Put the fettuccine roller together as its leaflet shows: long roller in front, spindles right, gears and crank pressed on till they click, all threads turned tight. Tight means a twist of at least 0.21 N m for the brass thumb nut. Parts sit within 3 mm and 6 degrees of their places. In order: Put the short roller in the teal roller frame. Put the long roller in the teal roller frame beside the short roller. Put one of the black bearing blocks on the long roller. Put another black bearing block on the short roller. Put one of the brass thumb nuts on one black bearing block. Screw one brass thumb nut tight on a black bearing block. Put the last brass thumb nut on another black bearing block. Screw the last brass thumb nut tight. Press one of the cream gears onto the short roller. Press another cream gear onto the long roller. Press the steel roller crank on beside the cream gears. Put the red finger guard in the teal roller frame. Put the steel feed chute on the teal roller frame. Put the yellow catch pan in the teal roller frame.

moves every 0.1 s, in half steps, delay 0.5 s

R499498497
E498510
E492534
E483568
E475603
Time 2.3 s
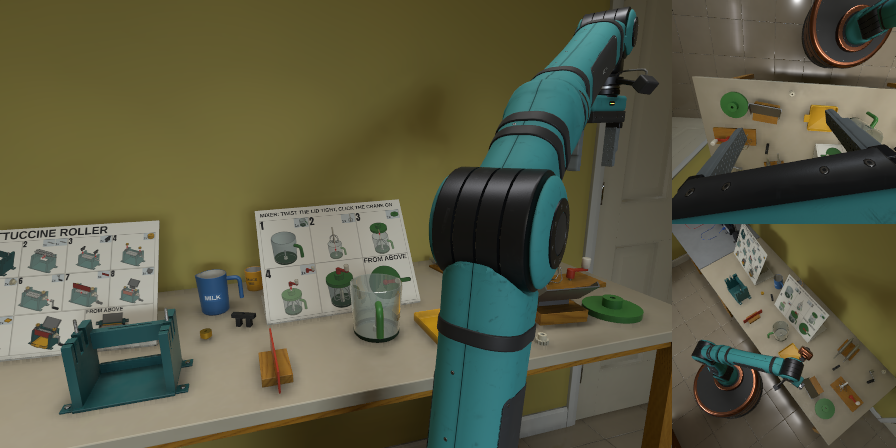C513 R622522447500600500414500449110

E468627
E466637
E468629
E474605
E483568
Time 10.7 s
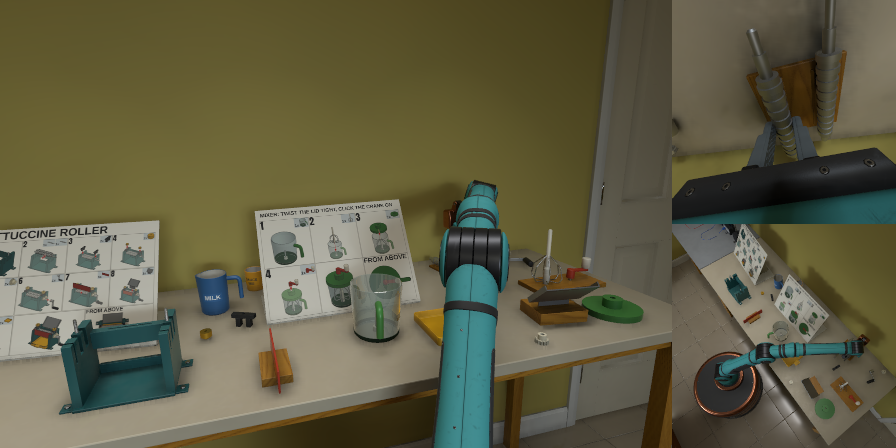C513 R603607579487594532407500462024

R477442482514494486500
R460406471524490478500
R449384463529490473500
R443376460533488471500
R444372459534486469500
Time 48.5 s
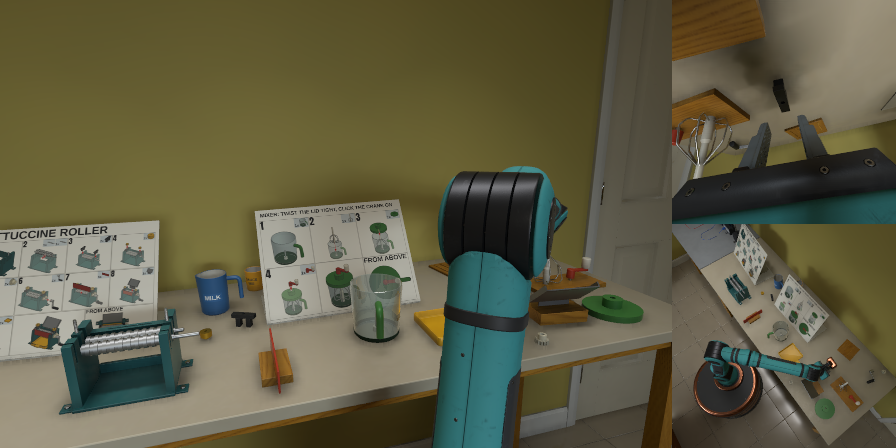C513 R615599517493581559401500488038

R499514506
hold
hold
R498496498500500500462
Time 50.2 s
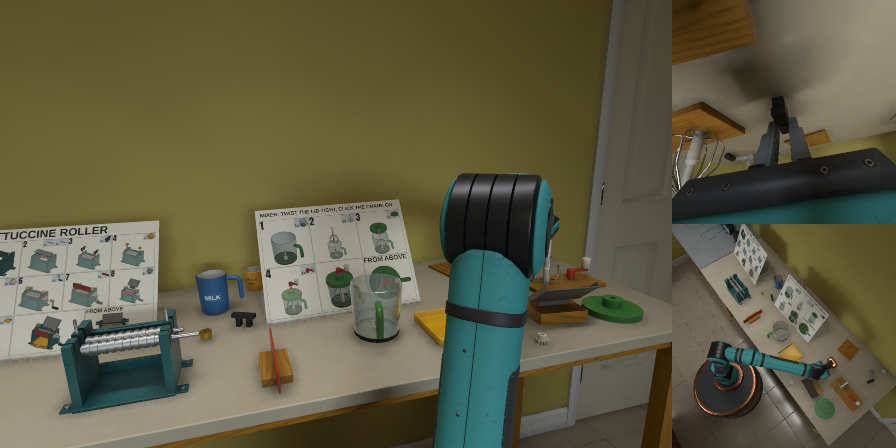C513 R614605521493582557401500488015

R479480487
R456462479502500498500
R426438465505500495500
R406426457507500495500
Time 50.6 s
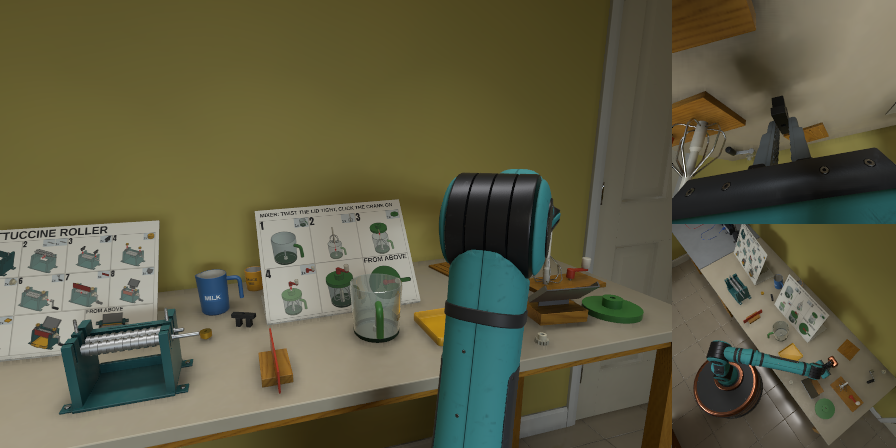C513 R614602521493582557401500488015

R397418454507500495500
R395416451507500495500
R395414451507500495500
R393414451507500495500
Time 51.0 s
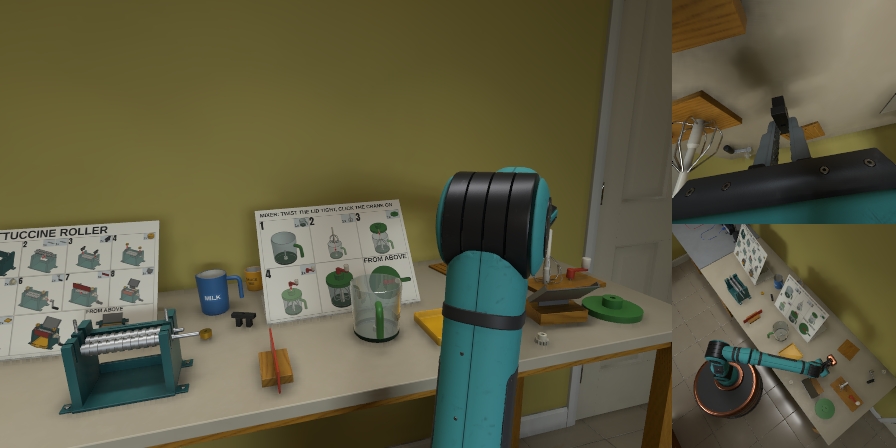C513 R610599520493581558401500488015

R393414449507500495500
R393414450507500495500
R391418450507498495500
R387424449
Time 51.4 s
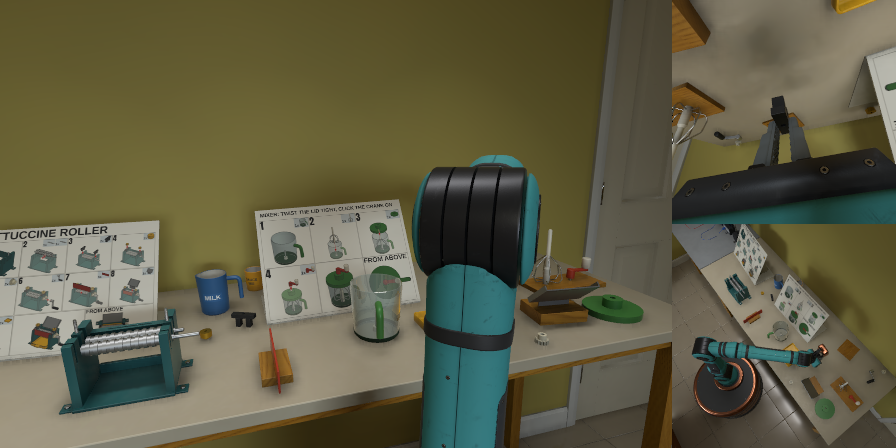C513 R593586512497579561401505488015

R383432447504498498500
R380440444504498500500
R376450441502496502500
R372460441
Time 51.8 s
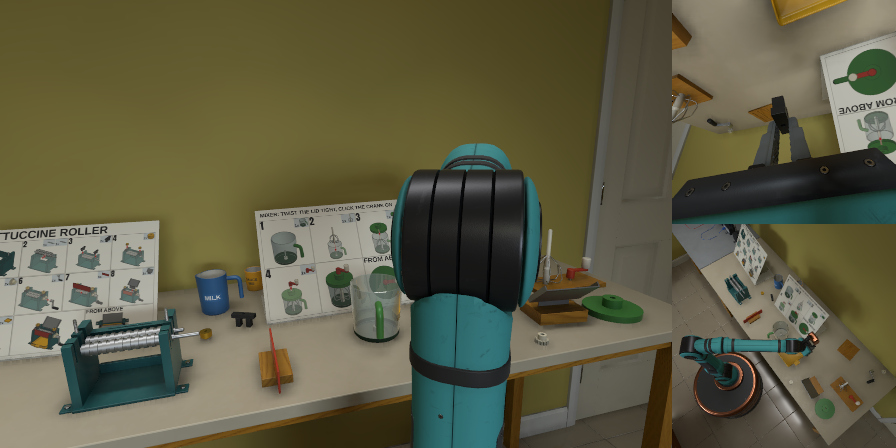C513 R575572504500577564401509489015

R370472440499494506500
R368480441499494508500
R367488438499494510500
R365492439497494510500
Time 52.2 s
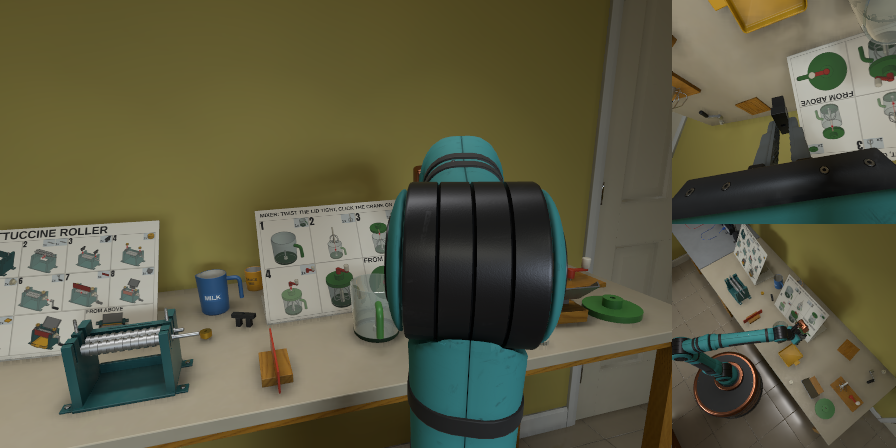C513 R556562496500575566401510488015

R366498438497494510500
R366498439496492512500
R366498438496492512500
R366498439494492511500
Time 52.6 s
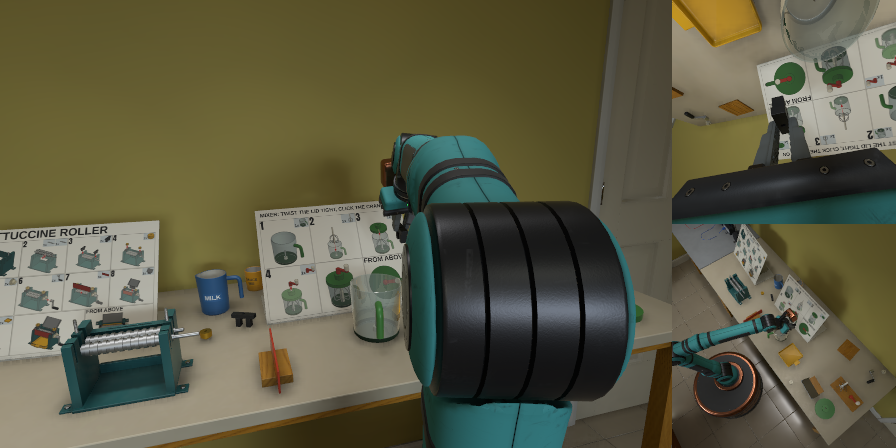C513 R534557486496575565401508486015

R365500439494492511500
R365500440496492511500
R365500439496492511500
R366498437496492511500
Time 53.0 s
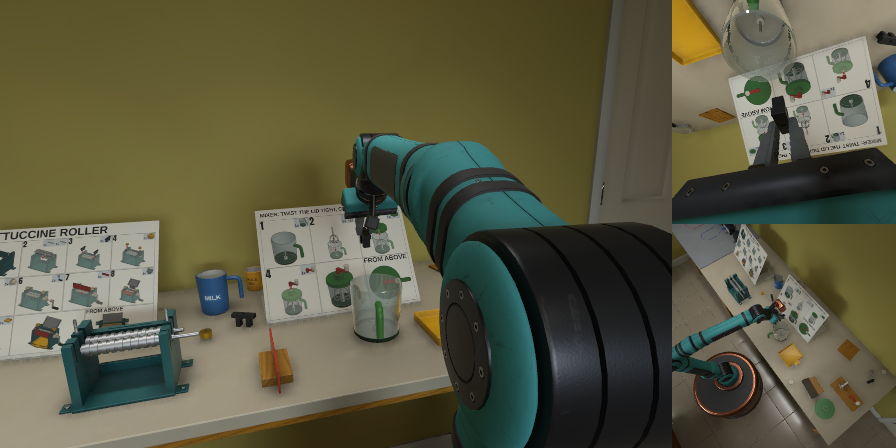C513 R509557475490576564402502482015

R366498440495494511500
R366500441495494511500
R364500439495492511500
R365500438495492511500
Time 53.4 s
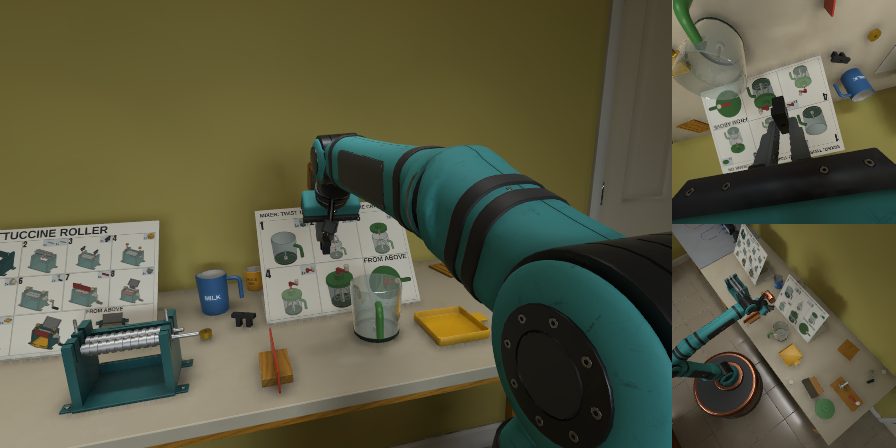C513 R489557467484577562402497479015

R365498439495492511500
R365498440494492513500
R365498439494492513500
R365498439495492511500
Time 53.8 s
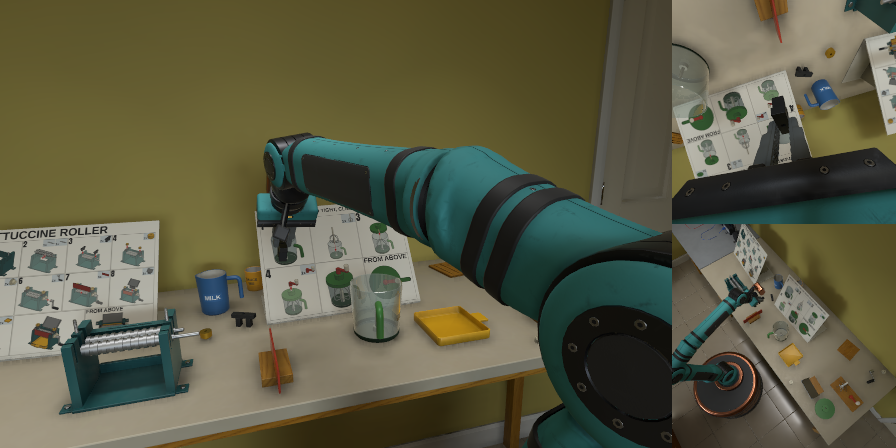C513 R467557457478577560403491476015

R369500441495494509500
R377504444496494507500
R397518453497496503500
R420536462499498496500
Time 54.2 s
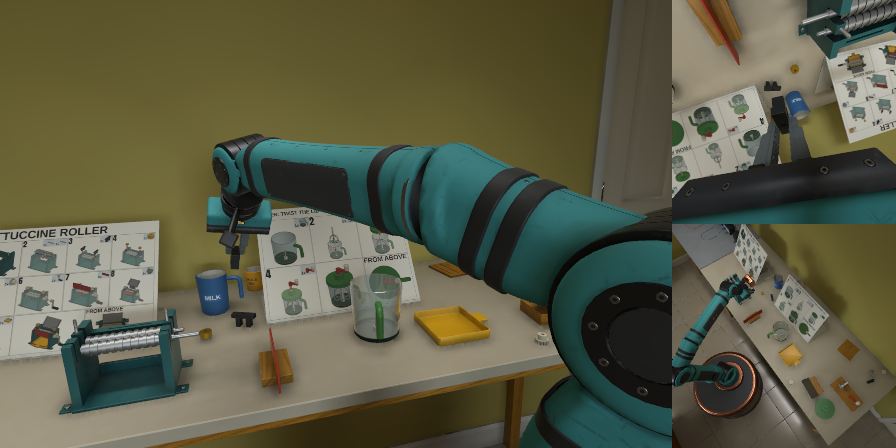C513 R442557445470577556405484472015

R451560476500504485500
R475578486501506477500
R494580494502508473500
R502570499501508475500
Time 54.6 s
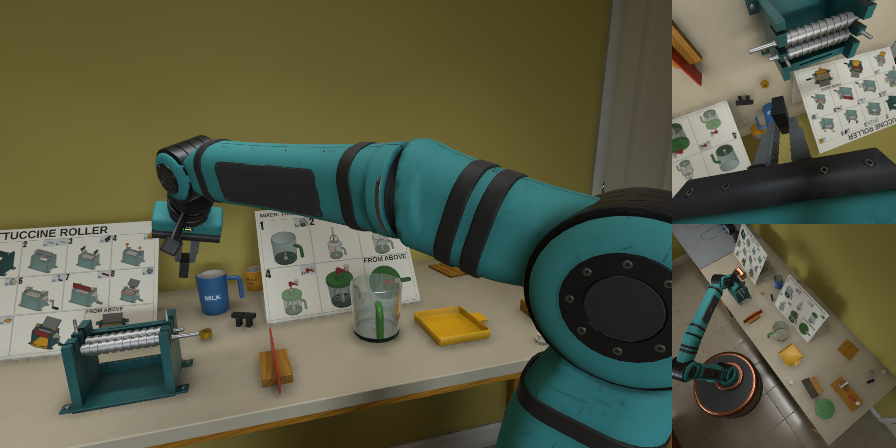C513 R424557437466577554407480470015

R504552499502506480500
R506534500500504485500
R504518499
R502506499
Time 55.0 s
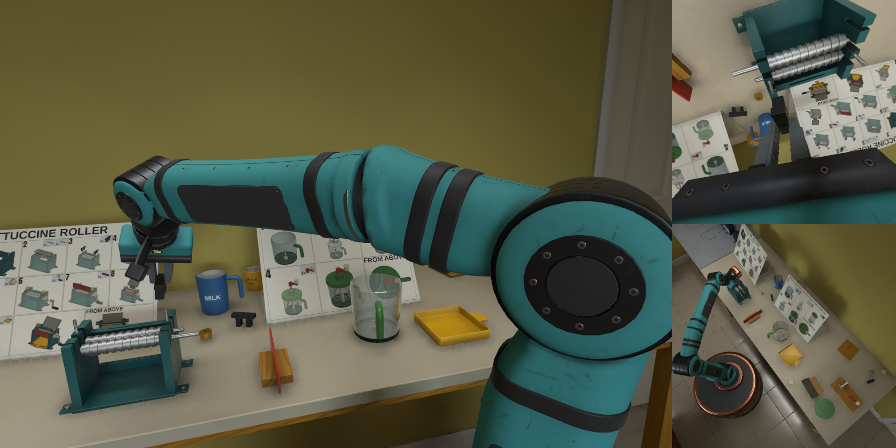C513 R415567433473579555405487472015

hold
hold
hold
hold
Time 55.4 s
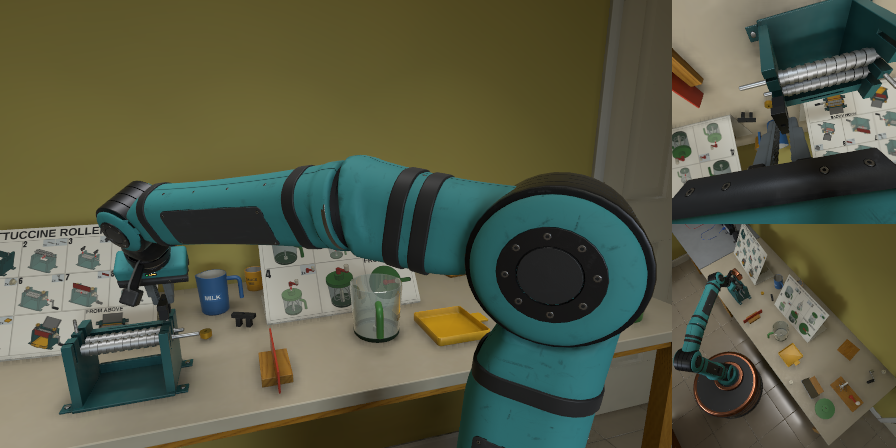C513 R416577433485581556403499475015

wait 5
R504498499
hold
hold
hold
R502498499
hold
hold
